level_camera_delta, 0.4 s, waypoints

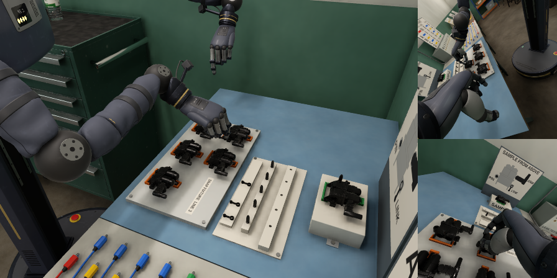R 24 485 693, 32 94 8, 84 -24 -49, 6, tips 16 31 124, 15 61 125, 7 43 69, -10 41 61, -22 40 55. L 25 431 1037, 0 100 0, 34 0 94, 45, tips 15 -6 124, 15 -88 126, 6 -44 74, -10 -40 66, -22 -39 60. Base. Camera 552, -1 59 81, 100 2 0

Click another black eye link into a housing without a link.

R440504579499493497494t500504499i500496499m500500500r500500500l500500500 L500500500500500500501t500500500i500500500m500500499r500499499l500500500 B500500500
